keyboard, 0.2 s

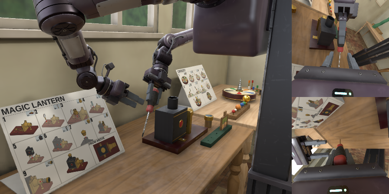R 31 250 925, -21 72 -66, 81 51 30, 29. L -29 251 881, 81 50 30, 54 -44 -72, 44. Base. Camera 1292, 0 25 97, 100 -2 0

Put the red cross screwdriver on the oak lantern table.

R> x29 L> d9 f6 w4
